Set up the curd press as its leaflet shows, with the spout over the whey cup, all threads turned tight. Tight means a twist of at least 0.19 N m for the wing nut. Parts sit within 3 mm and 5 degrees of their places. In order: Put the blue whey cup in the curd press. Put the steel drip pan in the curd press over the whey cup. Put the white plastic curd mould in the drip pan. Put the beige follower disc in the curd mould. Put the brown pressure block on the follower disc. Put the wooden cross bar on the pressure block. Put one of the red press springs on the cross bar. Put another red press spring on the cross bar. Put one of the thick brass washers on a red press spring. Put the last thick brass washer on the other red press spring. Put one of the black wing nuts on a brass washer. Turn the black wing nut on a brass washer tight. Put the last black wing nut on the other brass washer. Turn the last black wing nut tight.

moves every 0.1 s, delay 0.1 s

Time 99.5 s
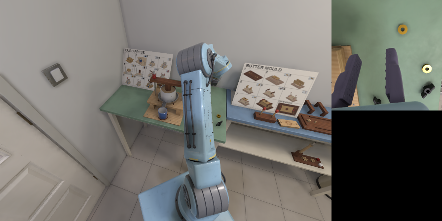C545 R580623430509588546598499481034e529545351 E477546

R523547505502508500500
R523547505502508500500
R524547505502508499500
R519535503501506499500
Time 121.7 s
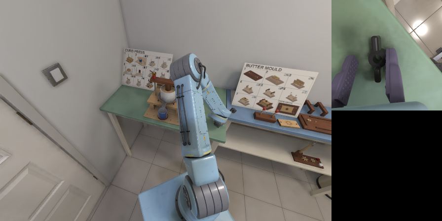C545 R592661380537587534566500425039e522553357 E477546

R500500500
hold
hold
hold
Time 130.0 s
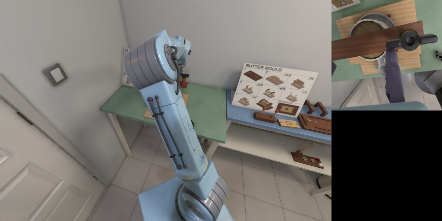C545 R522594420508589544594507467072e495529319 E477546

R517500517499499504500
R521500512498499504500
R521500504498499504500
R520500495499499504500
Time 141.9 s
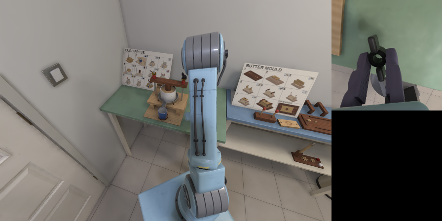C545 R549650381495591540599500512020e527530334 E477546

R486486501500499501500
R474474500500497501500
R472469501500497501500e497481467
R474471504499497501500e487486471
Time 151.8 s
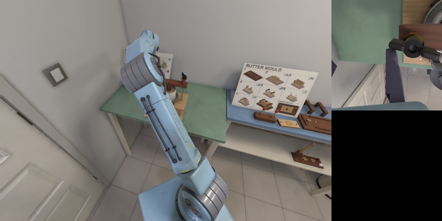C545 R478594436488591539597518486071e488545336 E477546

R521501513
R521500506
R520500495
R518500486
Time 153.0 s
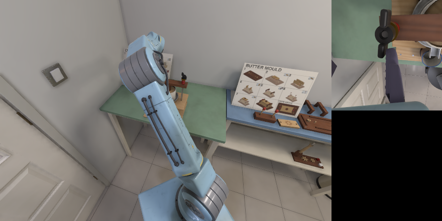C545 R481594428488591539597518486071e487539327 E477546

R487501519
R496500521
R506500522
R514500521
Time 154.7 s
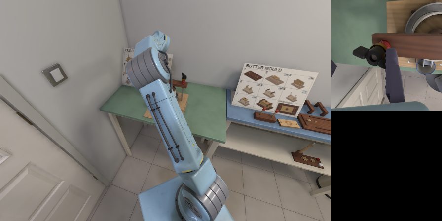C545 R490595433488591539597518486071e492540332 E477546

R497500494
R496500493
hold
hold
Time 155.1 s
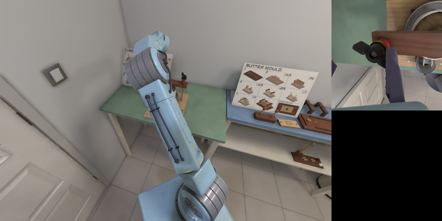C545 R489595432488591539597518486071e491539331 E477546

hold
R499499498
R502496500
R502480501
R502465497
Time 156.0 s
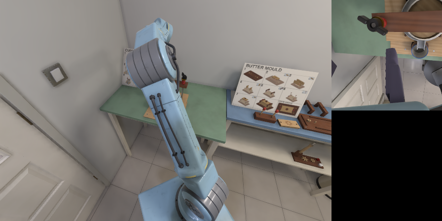C545 R493580421488591539597518487071e496531322 E477546

R511482451
R510483453
R507489472
R503497491499500500500
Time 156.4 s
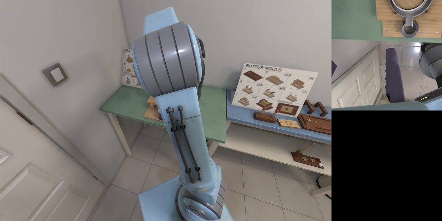C545 R497572401488591540597519487071e504519301 E477546

hold
hold
hold
hold
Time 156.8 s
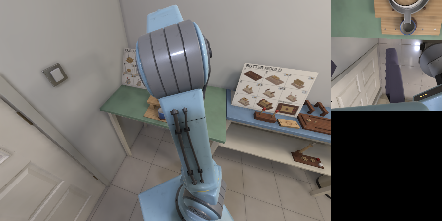C545 R498572400488591539597519487071e506518299 E477546

hold
hold
hold
hold
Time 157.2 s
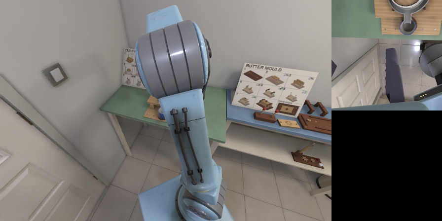C545 R498572400488591539597518487071e506518299 E477546

hold
hold
hold
hold
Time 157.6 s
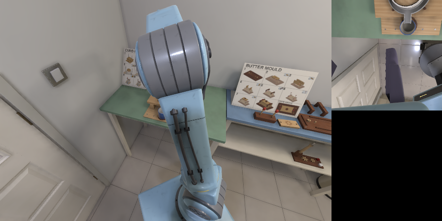C545 R498572400488591539597518487071e506518299 E477546

done
